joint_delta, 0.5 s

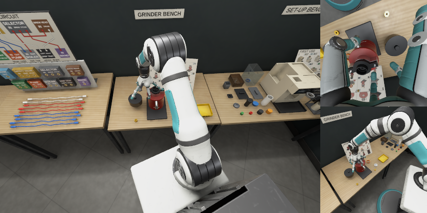R joints 3 45 89 1 46 -1, 654 -25 256, 0 1 -100, 100 -4 0, 99, tips 0 -61 147, 113 -37 129, 33 45 147, -33 46 147, -110 -36 132. Torso joints 831. Base. Camera 9 157 1007, 53 -24 -82, -41 -91 0

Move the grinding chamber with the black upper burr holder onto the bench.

R574564394496540606493t500506500i500500501m498499500r501497500l498499498 B500500500
